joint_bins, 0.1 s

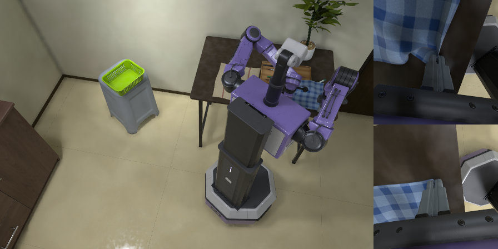R joints 138 -12 11 104 11 -36 -98, 482 -127 764, 2 1 -100, -86 -51 -3, 2. L joints 109 26 59 120 73 75 8, 375 57 765, 2 1 -100, -86 -51 -2, 2. Torso joints 634. Base. Camera -754 -348 2186, 35 42 -84, 73 -69 -4

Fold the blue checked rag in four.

137 132 128 139 127 130 126 0 130 124 133 133 129 131 136 0 128 128 128 128
